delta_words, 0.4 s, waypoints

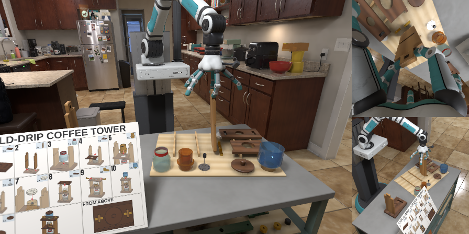R 137 215 805, 0 100 0, -100 0 2, 158, tips 0 -118 127, 25 -9 148, 69 95 129, -69 95 129, -25 -9 148. Base. Camera 502, -1 37 93, 100 2 0

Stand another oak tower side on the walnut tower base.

R left 1 up 2 tipaway 0i485501494m500500500r500500500l514501494 B500500500
